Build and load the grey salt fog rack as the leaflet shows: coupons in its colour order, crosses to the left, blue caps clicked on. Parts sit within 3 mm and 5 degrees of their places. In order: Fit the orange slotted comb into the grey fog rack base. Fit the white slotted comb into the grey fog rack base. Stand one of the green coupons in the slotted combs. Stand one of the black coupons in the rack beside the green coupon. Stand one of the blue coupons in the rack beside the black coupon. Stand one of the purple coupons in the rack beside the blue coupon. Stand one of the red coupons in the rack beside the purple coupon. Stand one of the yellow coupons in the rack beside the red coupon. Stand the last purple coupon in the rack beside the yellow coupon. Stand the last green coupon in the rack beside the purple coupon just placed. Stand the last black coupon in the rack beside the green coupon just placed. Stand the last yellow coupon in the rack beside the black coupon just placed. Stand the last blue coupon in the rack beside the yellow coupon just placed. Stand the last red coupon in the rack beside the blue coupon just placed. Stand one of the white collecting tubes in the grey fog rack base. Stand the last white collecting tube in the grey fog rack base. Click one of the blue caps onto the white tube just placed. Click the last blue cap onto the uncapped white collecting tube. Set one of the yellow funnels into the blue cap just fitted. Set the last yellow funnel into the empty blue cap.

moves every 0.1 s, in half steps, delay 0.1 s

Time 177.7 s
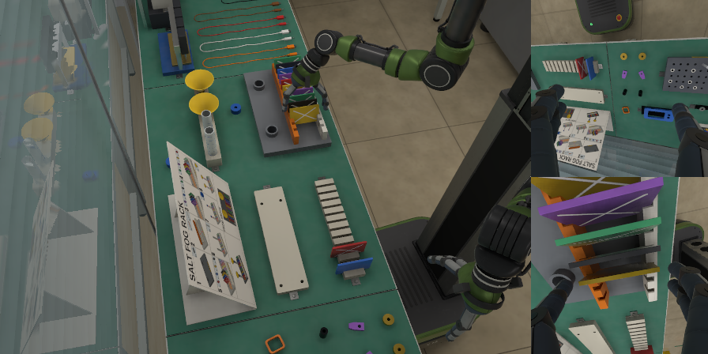C556 R531798523504598480599498510117t500432646i512567647m488567647e616723489 L588732335482596522505523403126t500575645i512426647m488426647e650723388

R491430438500456506500
R489452404498440508500
R490474384498428508500
R491488380498424508500
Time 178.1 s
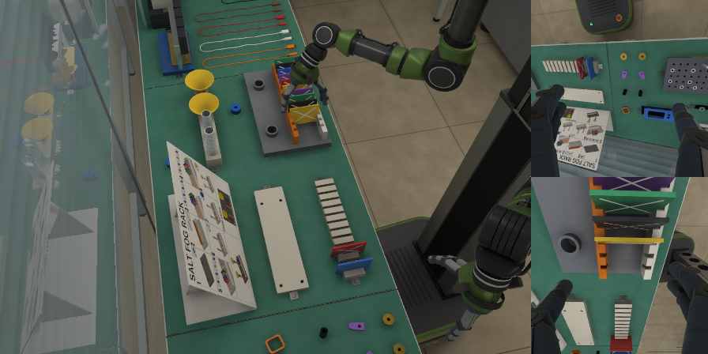C556 R529787512505598482593502537118t500432646i512567647m488567647e618723488 L588732335482596522505523403126t500575645i512426647m488426647e650723388

R493496381498422508500
R493502381498424510500
R495504381497424512500
R497504382497424512500
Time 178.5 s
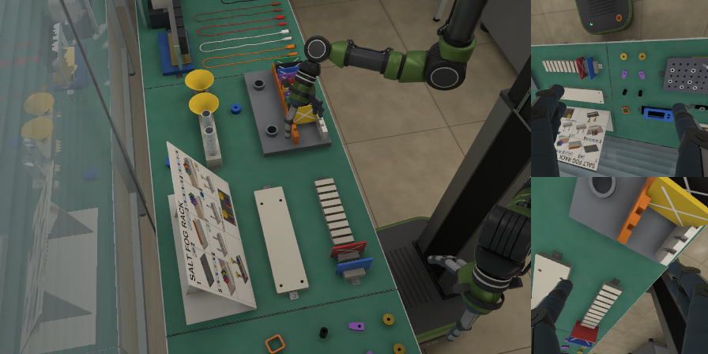C556 R527786491508599485567505574118t500432646i512567647m488567647e618723489 L588732335482596522505523403126t500575645i512426647m488426647e650723388

R502504383497424512500
R507504382497424512500
R513506382495424511500
R516506380495424511500
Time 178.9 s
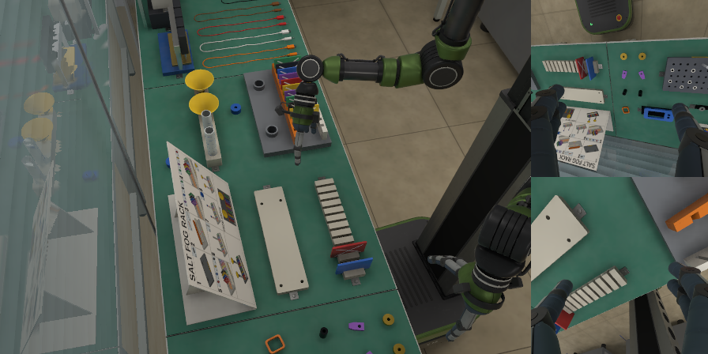C556 R528787471507599489527509596118t500432646i512567647m488567647e615723490 L588732335482596522505523403126t500575645i512426647m488426647e650723388

R521506384495424511500
R525504385495424513500
R532506388495424513500
R536504389495424513500
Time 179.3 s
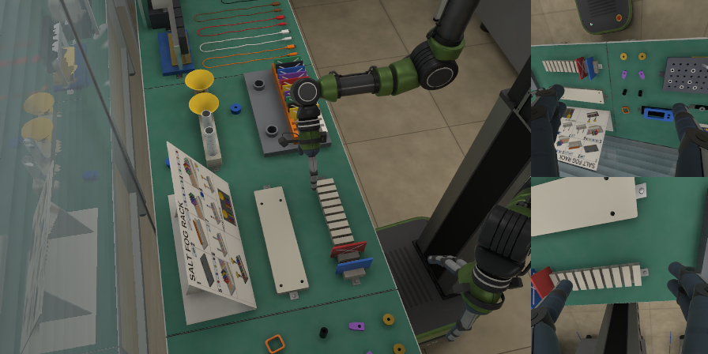C556 R531788450505599490481511598118t500432646i512567647m488567647e609723489 L588732335482596522505523403126t500575645i512426647m488426647e650723388

R540506390495424511500
R544504389495424511500
R550506393493424511500
R553504396493424511500
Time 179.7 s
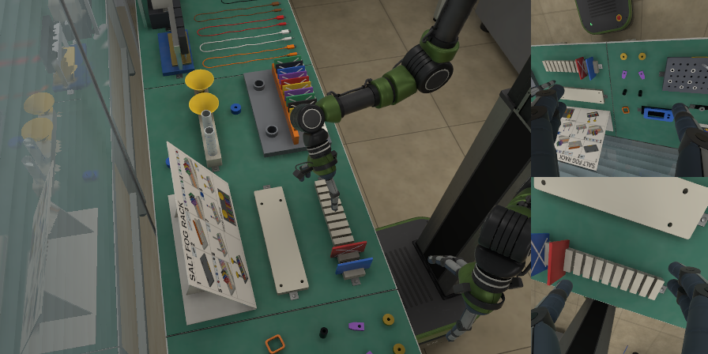C556 R538789431502599490439509579118t500432646i512567647m488567647e604723486 L588732335482596522505523403126t500575645i512426647m488426647e650723388

R557506397493424511500
R557506397493424513500
R559510397493424513500
R559516397495424513500
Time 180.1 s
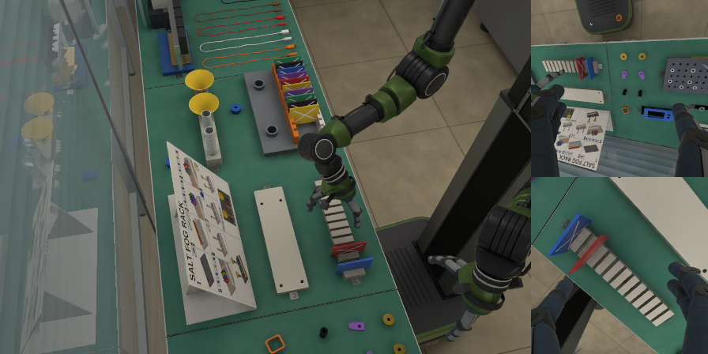C556 R547790413500599487410506543118t500432646i512567647m488567647e600722480 L588733335482596522505523403126t500575645i512426647m488426647e650723388

R559528395495426513500
R559542397493430513500
R547558419493446511500
R532566448494466507500
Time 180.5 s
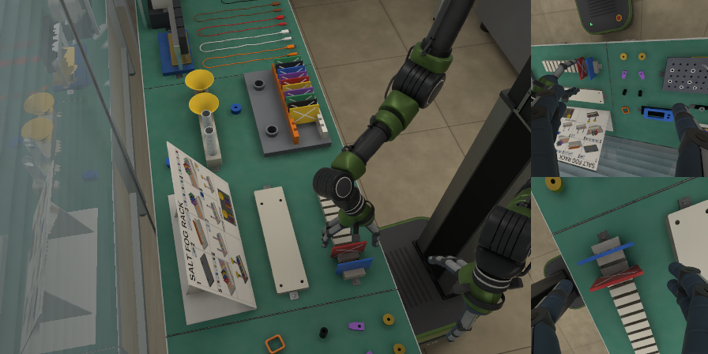C556 R557796395499599484400499500118t500432646i512567647m488567647e595719469 L588733335482596522505523403126t500575645i512426647m488426647e650723388

R516564477498484501500
R506556493500494494500
R502544500500498492500
R500532502500500492500
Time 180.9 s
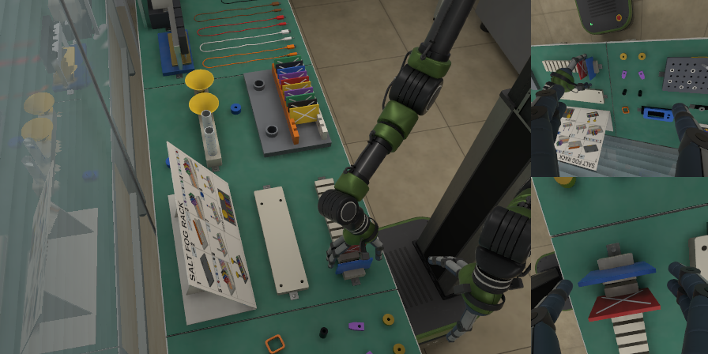C556 R560807390501598483401499490118t500432646i512567647m488567647e591715460 L588733335482596522505523403126t500575645i512426647m488426647e650723388

R501518502
R501506502500500498500
hold
hold
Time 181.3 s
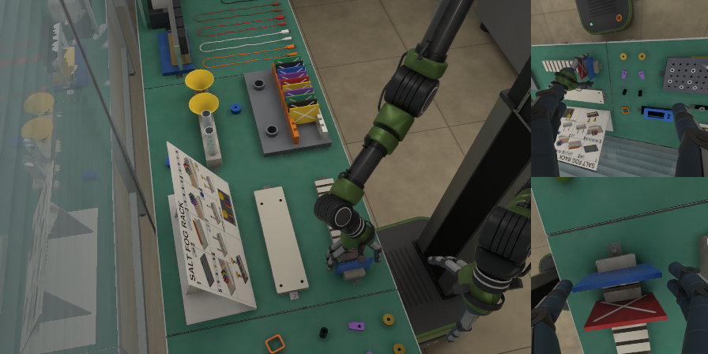C556 R560811390503598483401502489118t500432646i512567647m488567647e587712456 L588733335482596522505523403126t500575645i512426647m488426647e650723388

hold
hold
Rt500511500i500489501m500502500
Ri500484502
Ri500485502
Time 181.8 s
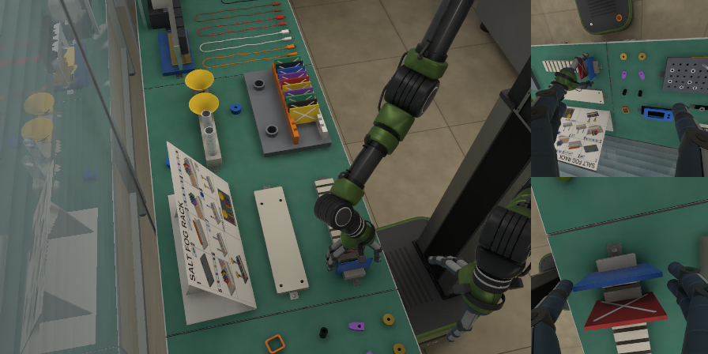C556 R560811390503598483401502489114t500435646i512565647m488568647e587712456 L588733335482596522505523403126t500575645i512426647m488426647e650723388

Ri500487500
Rt500503500i500486500
Rt500505500i500484500
Rt500509500i500481499
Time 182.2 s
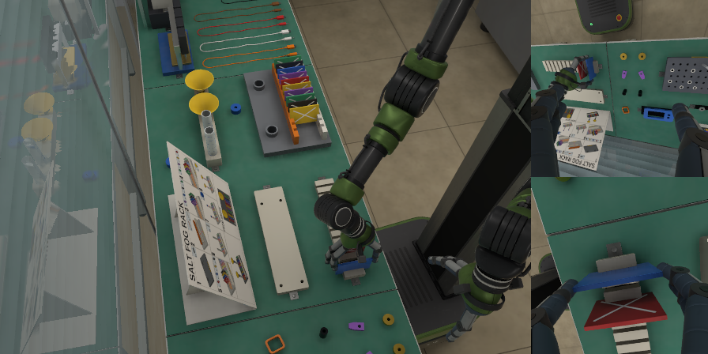C556 R560811390503598483401502489104t500440645i512553648m488569647e587712456 L588733335482596522505523403126t500575645i512426647m488426647e650723388

Rt500512501i500478499
Rt500515501
Rt500518502
hold
hold
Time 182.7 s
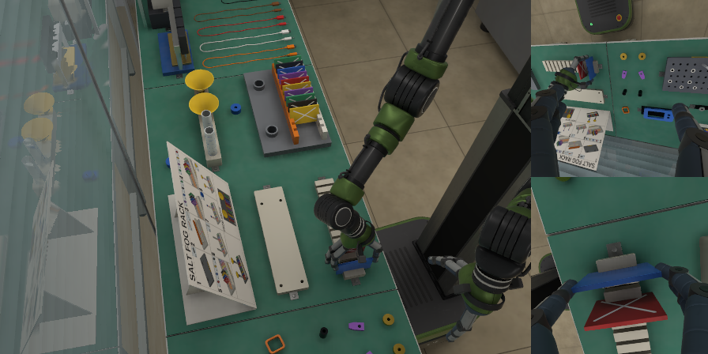C556 R560811390503598483401502489103t500440644i512551648m488569647e587712456 L588733335482596522505523403126t500575645i512426647m488426647e650723388

R501488502500500502500
R501476502499500506500
R503454503497500512500
R503434505496500516500
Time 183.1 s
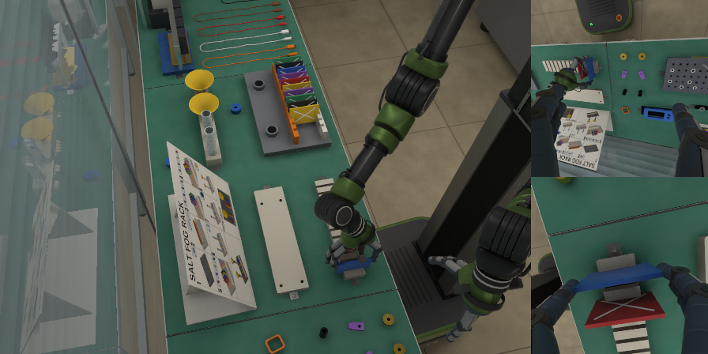C556 R559809389502598483401500489102t500442645i512553648m488569647e588713457 L588733335482596522505523403126t500575645i512426647m488426647e650723388

R500412510496504516500
R495404521497512512500
R478410548499532504500
R460424579499552496500
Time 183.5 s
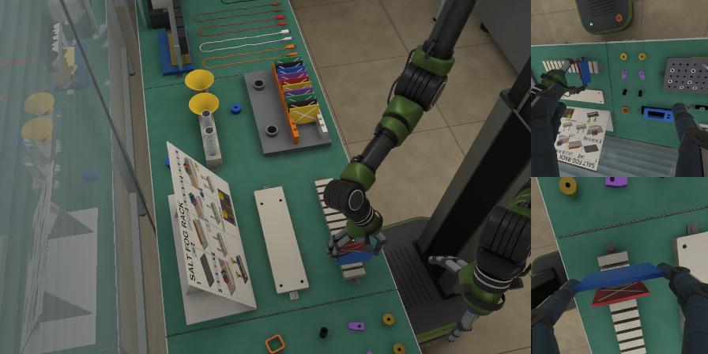C556 R559796391493598481401492492102t500442645i512553648m488569647e596718467 L588733335482596522505523403126t500575645i512426647m488426647e650723388

R449444597500566490500
R447462604500574485500
R448478602500576485500
R448486600499576487500
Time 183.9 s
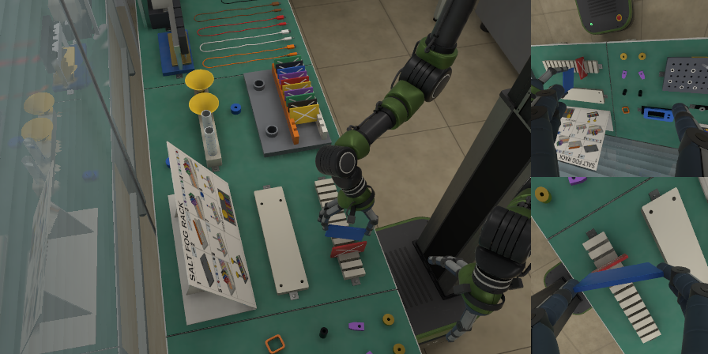C556 R551785405491598483404496526102t500442645i512553648m488569647e602722478 L588733335482596522505523403126t500575645i512426647m488426647e650723388

R450490599499576487500
R450492599499576487500
R454492600499576489500
R456494602500574490500
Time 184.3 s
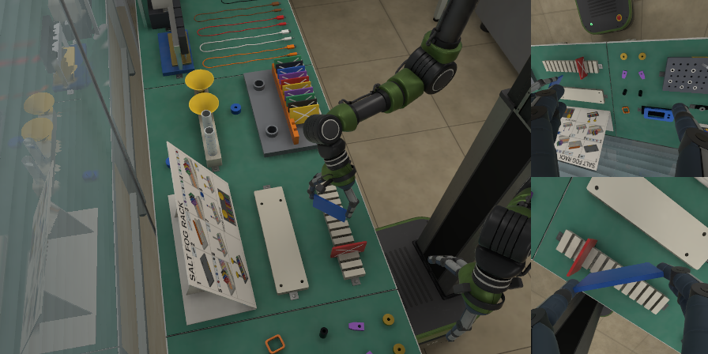C556 R542783422493599486426504567102t500442645i512553648m488569647e607723486 L588732335482596522505523403126t500575645i512426647m488426647e650723388

R461492606499574489500
R465492607499574487500
R471494608499576487500
R473494607499576489500
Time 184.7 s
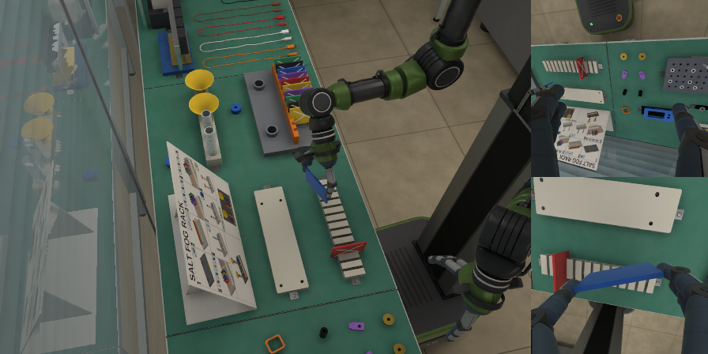C556 R535782440495599488463509592102t500442645i512553648m488569647e613723490 L588733335482596522505523403126t500575645i512426647m488426647e650723388

R479494608499576489500
R485492608499576489500
R489492609497576489500
R495494610497574489500
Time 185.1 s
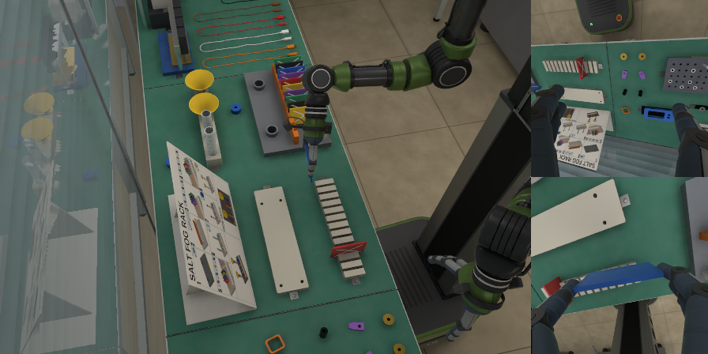C556 R530781459497599488508512599102t500442645i512553648m488569647e619723491 L588732335482596522505523403126t500575645i512426647m488426647e650723388

R499494611497574489500
R503494612497574489500
R507494611497576489500
R509496612497576489500
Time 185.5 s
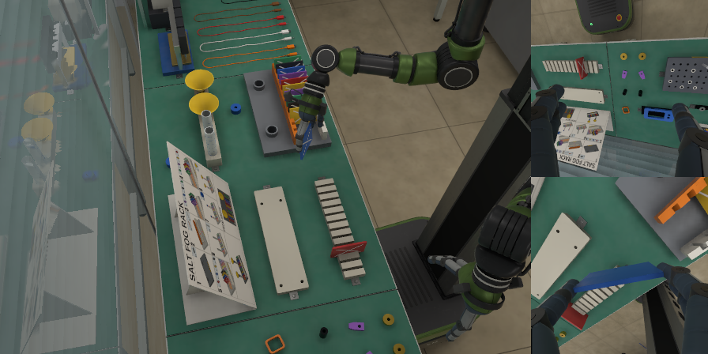C556 R530780478499599486551513585102t500442645i512553648m488569647e625723489 L588732335482596522505523403126t500575645i512426647m488426647e650723388

R511498612496576491500
R511502612496576491500
R513510614496576493500
R513520614496574493500
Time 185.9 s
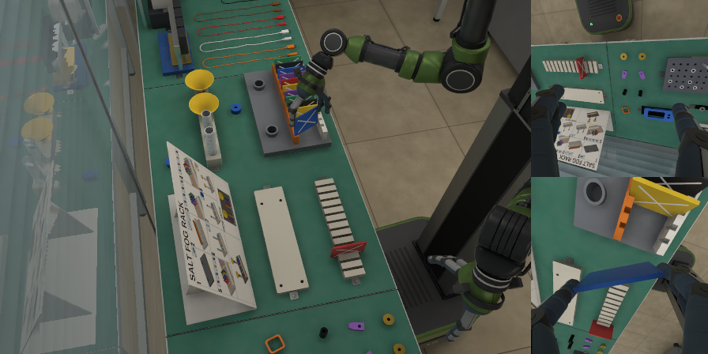C556 R531780497498598483584511552102t500442645i512553648m488569647e627722485 L588732335482596522505523403126t500575645i512426647m488426647e650723388

R512540602498564491500
R510556585498552491500
R507558553500532494500
R503550528
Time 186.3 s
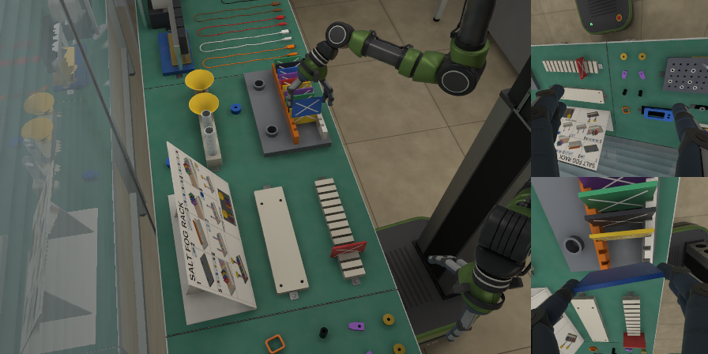C556 R533785515495598481599508515102t500442645i512553648m488569647e625722483 L588732335482596522505523403126t500575645i512426647m488426647e650723388

R502532509
hold
R502502499502500500500
hold
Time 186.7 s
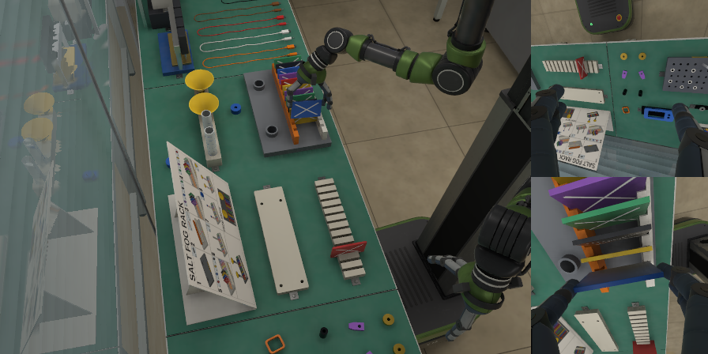C556 R533792518495598481599506508102t500442645i512553648m488569647e624723484 L588732335482596522505523403126t500575645i512426647m488426647e650723388

hold
hold
R502504500496500499500
R502510499495502497500
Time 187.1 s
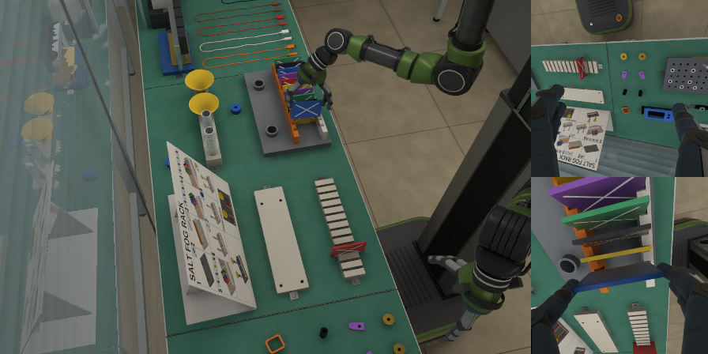C556 R533792518495598481599506508102t500442645i512553648m488569647e624723484 L588732335482596522505523403126t500575645i512426647m488426647e650723388

R503512497
R505512497
R507510498
R511510499
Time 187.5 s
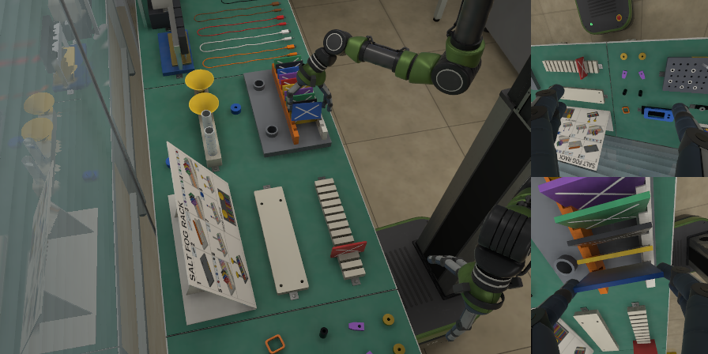C556 R533794518497598479600505507102t500442645i512553648m488569647e623723484 L588732335482596522505523403126t500575645i512426647m488426647e650723388

R509512496
R506516493498498500500
R500518492499498496500
R498522491502496490500
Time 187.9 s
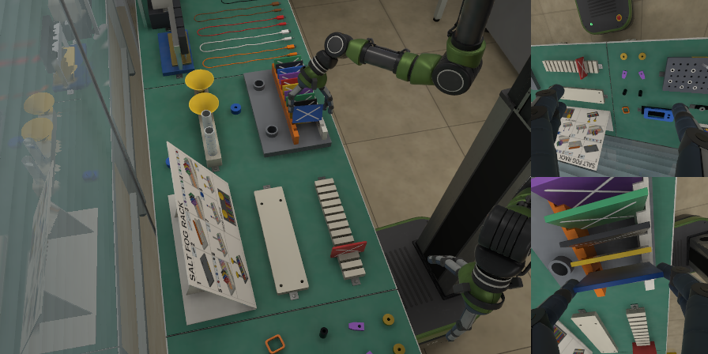C556 R534797517497598479600505507102t500442645i512553648m488569647e623723484 L588732335482596522505523403126t500575645i512426647m488426647e650723388

R496522491503496488500
R496520493503496488500
R498514493
R501508496
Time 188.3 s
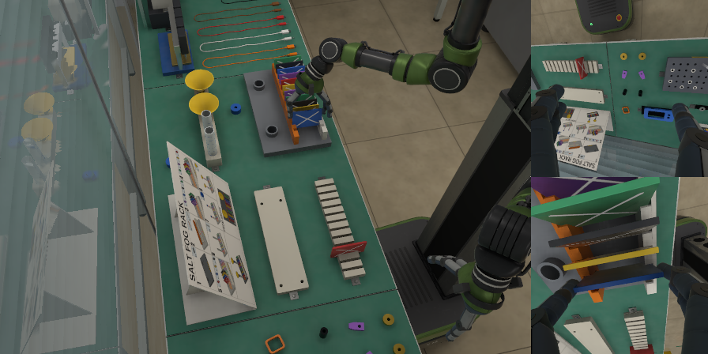C556 R533801515503598480600499510102t500442645i512553648m488569647e621723486 L588732335482596522505523403126t500575645i512426647m488426647e650723388

hold
hold
hold
Rt500487499i500510500
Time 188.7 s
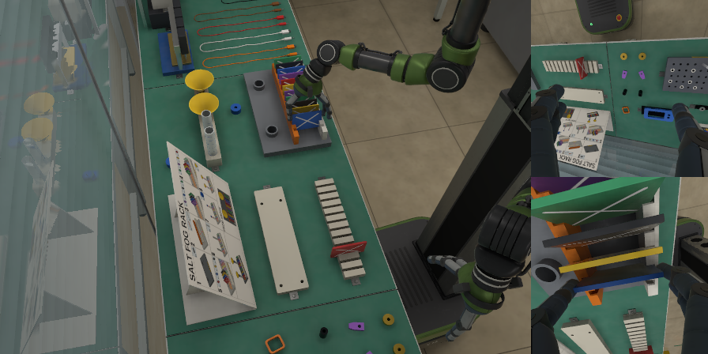C556 R533802515505598480599497510102t500442645i512553648m488569647e620723487 L588732335482596522505523403126t500575645i512426647m488426647e650723388

Ri500512499
Rt500486498i500514498
R502500500t500492499i500511498
Rt500500501i500504499
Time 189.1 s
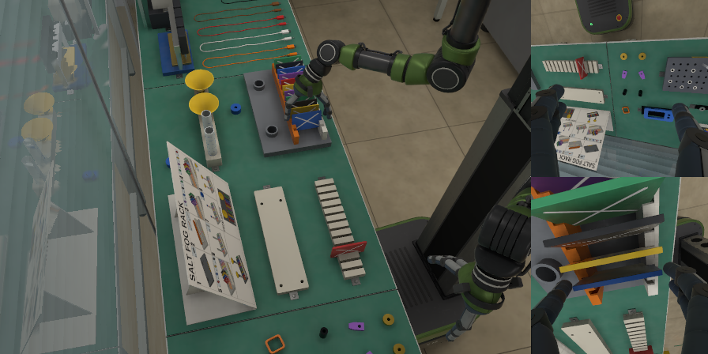C556 R533802515505598480599497510119t500430644i512563647m488569647e620723487 L588732335482596522505523403126t500575645i512426647m488426647e650723388

Rt500504501i500499500
Rt500505501
Rt500504501
hold
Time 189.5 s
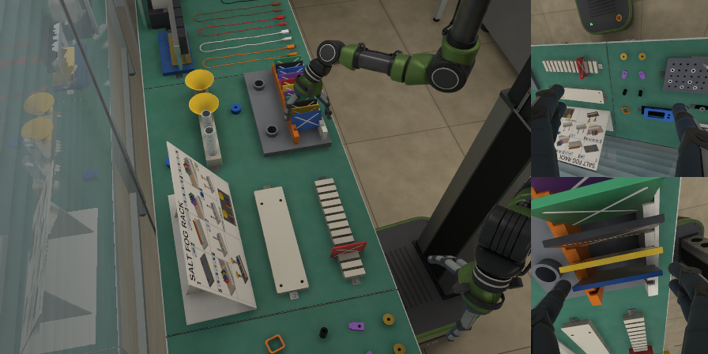C556 R533802515505598480599497510119t500431645i512566646m488569647e620723487 L588732335482596522505523403126t500575645i512426647m488426647e650723388

hold
R500478508t500499500i500501500m500498500
R497456512
R495430497499496506500
R493418469497494514500
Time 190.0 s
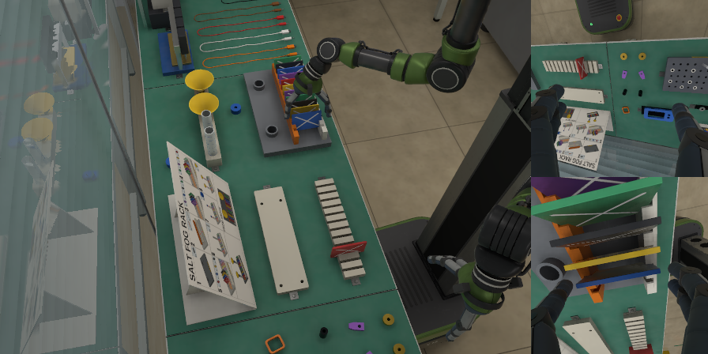C556 R533799516505598480599497510118t500432645i512567646m488568647e620723487 L588732335482596522505523403126t500575645i512426647m488426647e650723388

R493430422492488523500
R493454381491484529500
R489480353488482532500
R488496342487482536500
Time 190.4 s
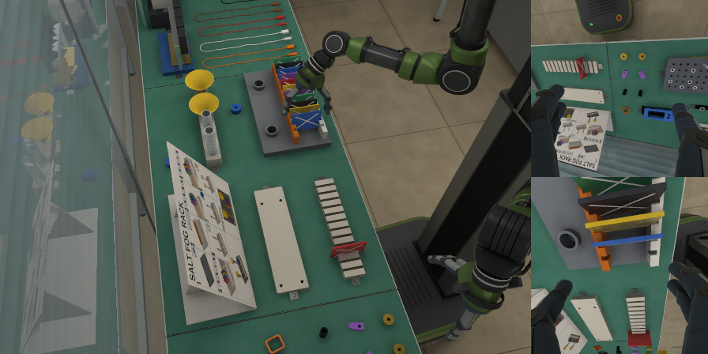C556 R531787505495597477598509516118t500432645i512567646m488567647e628722484 L588732335482596522505523403126t500575645i512426647m488426647e650723388

R492508341486484540500
R498510345485488542500
R503504363485494542500
R506496384486498540500
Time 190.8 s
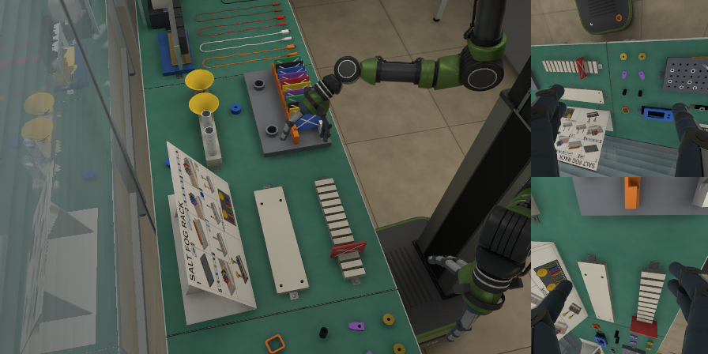C556 R528787478477592470592531524118t500432645i512567646m488567647e640720486 L588733335482596522505523403126t500575645i512426647m488426647e650723387

R507490399487502536500
R522502403492506525500
R539518401495510511500
R551522395502512500500
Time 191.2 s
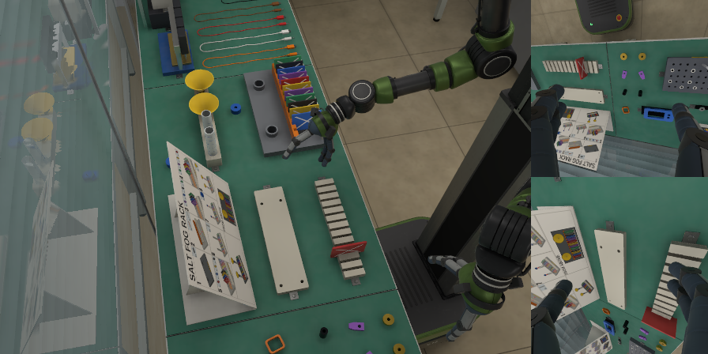C556 R529786458458583464583552522118t500432645i512567646m488567647e646718496 L588732335482596522505523403126t500575645i512426647m488426647e650723388

R554514390505512495500
R556506384509514490500
R558506383515514483500
R564508378523516473500
